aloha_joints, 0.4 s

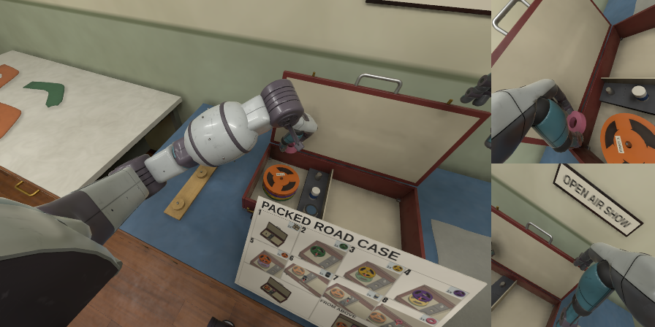R joints 80 55 -32 124 60 -103 47, 637 -274 416, 0 0 -100, 100 0 0, 119, tips 21 -14 152, 30 130 154, 6 130 155. L joints 60 30 -43 119 30 -90 12, 669 70 165, 14 23 -96, -80 59 3, 27, tips 22 -26 153, 22 -91 155, 9 -56 78. Torso joints 494. Base. Head 23 52. Camera 176 30 653, 57 24 -79, 40 -92 0
[1.044, 0.532, -0.744, 2.082, 0.522, -1.576, 0.210, 0.23, 0.022, -0.026, 0.153, 0.022, -0.091, 0.155, 0.009, -0.056, 0.078, 1.403, 0.961, -0.561, 2.171, 1.051, -1.804, 0.825, 1.00, 0.021, -0.014, 0.152, 0.030, 0.130, 0.154, 0.006, 0.130, 0.155, 0.494, 0.000, 0.000, 0.000, 0.406, 0.906]

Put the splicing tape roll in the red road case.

[1.050, 0.375, -0.884, 2.001, 0.348, -1.573, 0.288, 0.10, 0.024, -0.053, 0.146, 0.026, -0.062, 0.148, 0.009, -0.055, 0.079, 1.400, 0.962, -0.560, 2.171, 1.051, -1.801, 0.825, 1.00, 0.021, -0.014, 0.152, 0.030, 0.130, 0.154, 0.006, 0.130, 0.155, 0.494, 0.000, 0.000, 0.000, 0.407, 0.905]
